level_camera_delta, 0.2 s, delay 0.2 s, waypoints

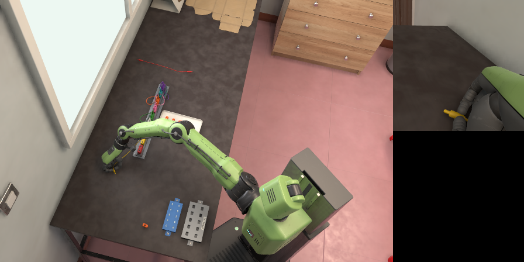R -270 1674 817, 12 95 -27, -91 0 -41, 0, tips 18 39 104, 19 57 106, 6 44 66, -10 41 58. Base. Camera 1669, 6 84 53, 100 -7 0

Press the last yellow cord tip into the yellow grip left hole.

R493481503498500499501t501507497i501491495m500501498r500501498 B500500500
